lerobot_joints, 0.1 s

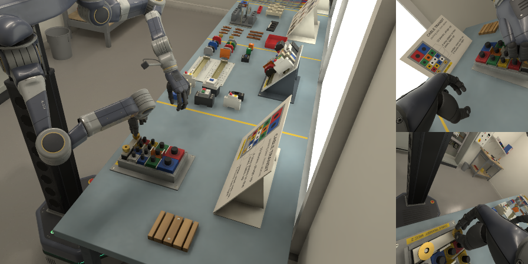R joints 34 56 -85 92 92 -84 -75, 353 -33 100, 1 0 -100, -63 78 -1, 8, tips 18 35 124, 24 54 126, 6 63 125, -10 40 66, -21 39 60. L joints 61 80 -107 114 53 -46 36, 446 152 131, 0 -1 -100, -86 50 0, 36, tips 14 -22 124, 24 -72 126, 6 -72 126, -10 -40 66, -21 -39 59. Torso joints 638. Base. Camera 877 -953 960, -22 74 -63, 95 32 5
{"right_j1.pos": 33.9, "right_j2.pos": 56.5, "right_j3.pos": -85.1, "right_j4.pos": 91.7, "right_j5.pos": 91.7, "right_j6.pos": -84.3, "right_j7.pos": -74.6, "right_grip.pos": 9, "right_thumb_x.pos": 17.6, "right_thumb_y.pos": 35.4, "right_thumb_z.pos": 123.6, "right_index_x.pos": 24.3, "right_index_y.pos": 54.5, "right_index_z.pos": 126.4, "right_middle_x.pos": 6.3, "right_middle_y.pos": 63.1, "right_middle_z.pos": 125.2, "right_ring_x.pos": -9.8, "right_ring_y.pos": 40.0, "right_ring_z.pos": 66.0, "right_little_x.pos": -21.2, "right_little_y.pos": 38.8, "right_little_z.pos": 59.8, "left_j1.pos": 61.3, "left_j2.pos": 79.9, "left_j3.pos": -107.3, "left_j4.pos": 113.9, "left_j5.pos": 52.8, "left_j6.pos": -46.0, "left_j7.pos": 35.8, "left_grip.pos": 37, "left_thumb_x.pos": 14.5, "left_thumb_y.pos": -21.6, "left_thumb_z.pos": 124.2, "left_index_x.pos": 24.0, "left_index_y.pos": -72.2, "left_index_z.pos": 125.5, "left_middle_x.pos": 6.3, "left_middle_y.pos": -72.3, "left_middle_z.pos": 125.6, "left_ring_x.pos": -9.9, "left_ring_y.pos": -40.2, "left_ring_z.pos": 65.8, "left_little_x.pos": -21.1, "left_little_y.pos": -39.3, "left_little_z.pos": 59.2, "t1.pos": 637.7, "forward.pos": 0.0, "left.pos": 0.0, "turn_left.pos": 0.0}

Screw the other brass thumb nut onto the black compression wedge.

{"right_j1.pos": 33.9, "right_j2.pos": 55.4, "right_j3.pos": -86.0, "right_j4.pos": 90.1, "right_j5.pos": 91.1, "right_j6.pos": -83.8, "right_j7.pos": -76.4, "right_grip.pos": 8, "right_thumb_x.pos": 14.9, "right_thumb_y.pos": 36.2, "right_thumb_z.pos": 124.3, "right_index_x.pos": 24.1, "right_index_y.pos": 55.1, "right_index_z.pos": 124.8, "right_middle_x.pos": 6.3, "right_middle_y.pos": 63.1, "right_middle_z.pos": 124.9, "right_ring_x.pos": -9.8, "right_ring_y.pos": 40.1, "right_ring_z.pos": 66.4, "right_little_x.pos": -21.2, "right_little_y.pos": 38.9, "right_little_z.pos": 60.0, "left_j1.pos": 61.2, "left_j2.pos": 80.0, "left_j3.pos": -107.1, "left_j4.pos": 113.7, "left_j5.pos": 53.2, "left_j6.pos": -46.0, "left_j7.pos": 35.6, "left_grip.pos": 37, "left_thumb_x.pos": 14.6, "left_thumb_y.pos": -21.6, "left_thumb_z.pos": 124.2, "left_index_x.pos": 24.0, "left_index_y.pos": -72.2, "left_index_z.pos": 125.5, "left_middle_x.pos": 6.3, "left_middle_y.pos": -72.4, "left_middle_z.pos": 125.6, "left_ring_x.pos": -9.9, "left_ring_y.pos": -40.2, "left_ring_z.pos": 65.9, "left_little_x.pos": -20.8, "left_little_y.pos": -39.3, "left_little_z.pos": 59.2, "t1.pos": 636.6, "forward.pos": -0.2, "left.pos": 0.1, "turn_left.pos": 0.0}
